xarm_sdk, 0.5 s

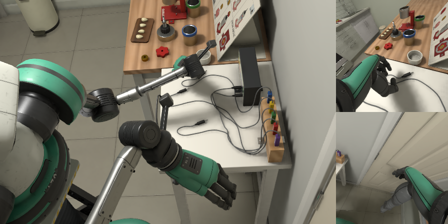R 471 43 1255, 0 0 -100, 100 0 0, 96, tips 15 -12 123, 21 106 124, 4 106 125, -13 107 122, -28 104 102. L 282 646 914, 18 29 -94, 85 -53 0, 13, tips 17 -27 106, 17 -67 108, 6 -43 74, -10 -40 66, -21 -39 59. Base. Camera 583 -308 2025, -25 55 -80, 96 27 -12
right.set_servo_cartesian([471.2, 42.7, 1255.1, -180.0, 0.0, 90.0])
right.set_gripper_position(850)
right.move_thumb(14.9, -12.0, 123.1)
right.move_index(21.1, 105.6, 124.2)
right.move_middle(3.9, 106.3, 125.3)
right.move_ring(-12.5, 106.7, 121.6)
right.move_little(-28.1, 104.4, 102.2)
left.set_servo_cartesian([281.8, 645.8, 914.4, 179.8, -20.1, 58.3])
left.set_gripper_position(115)
left.move_thumb(16.9, -27.2, 106.4)
left.move_index(17.2, -67.2, 107.7)
left.move_middle(6.0, -43.2, 74.4)
left.move_ring(-9.9, -40.2, 65.9)
left.move_little(-21.0, -39.0, 59.5)
base.move(0.0, 0.0, 0.0)

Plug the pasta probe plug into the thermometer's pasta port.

right.set_servo_cartesian([471.2, 42.7, 1255.0, -180.0, 0.0, 90.0])
left.set_servo_cartesian([289.8, 660.3, 899.9, 179.7, -18.3, 58.4])
left.set_gripper_position(116)
left.move_thumb(16.9, -27.1, 106.4)
left.move_index(17.0, -67.1, 107.6)
left.move_middle(5.9, -43.4, 73.8)
left.move_ring(-10.0, -40.4, 65.5)
left.move_little(-20.7, -39.0, 59.6)
base.move(0.1, 0.0, 0.0)
